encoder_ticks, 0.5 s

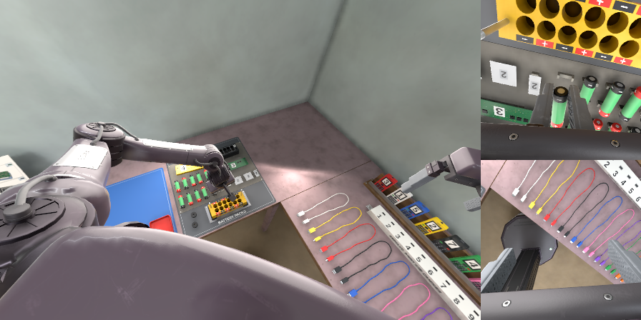R joints -19 129 25 116 -73 33 137, 418 -325 1255, 0 0 -100, 0 -100 0, 110. L joints 59 47 -100 94 -52 -36 1, 439 230 872, 21 11 -97, -76 64 -9, 17. Torso joints 908. Base. Head 20 54. Camera 125 24 1609, 54 20 -82, 34 -94 0
1834,3519,2334,3372,1222,2424,3605,110,2720,2578,911,3122,1453,1641,2056,17,908,0,0,2048,2277,2667

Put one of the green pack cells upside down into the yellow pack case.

1834,3520,2335,3370,1222,2425,3604,110,2602,2765,970,3257,1792,1732,2164,10,907,0,0,2048,2277,2667
